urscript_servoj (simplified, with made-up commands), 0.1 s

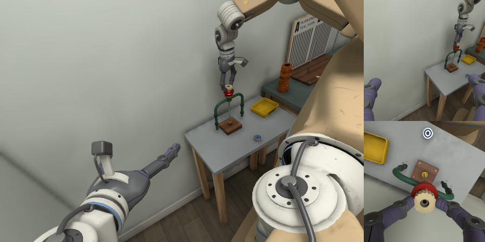R joints 118 16 -127 82 -64 30 62, 458 -220 267, 0 0 -100, -4 100 0, 27, tips 0 -22 146, 0 22 146. L joints 69 123 -56 136 -17 37 -172, 309 330 479, 60 -69 -40, -75 -66 1, 126, tips 0 75 146, 0 -74 147. Torso joints 516. Base. Camera 29 421 779, 59 -46 -66, -73 -66 -19
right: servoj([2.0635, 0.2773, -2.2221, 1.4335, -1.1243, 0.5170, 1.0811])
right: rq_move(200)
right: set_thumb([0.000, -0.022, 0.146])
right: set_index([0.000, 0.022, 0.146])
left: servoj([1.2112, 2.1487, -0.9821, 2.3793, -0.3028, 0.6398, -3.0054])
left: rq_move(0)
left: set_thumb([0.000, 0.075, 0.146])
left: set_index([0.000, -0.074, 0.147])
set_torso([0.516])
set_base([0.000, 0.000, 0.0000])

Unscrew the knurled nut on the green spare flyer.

right: servoj([2.0666, 0.2770, -2.2277, 1.4377, -1.1183, 0.5180, 0.6063])
right: rq_move(230)
right: set_thumb([0.000, -0.007, 0.140])
right: set_index([0.000, 0.000, 0.138])
left: servoj([1.2116, 2.1491, -0.9841, 2.3801, -0.3022, 0.6387, -3.0067])
set_base([0.000, 0.000, -0.0001])
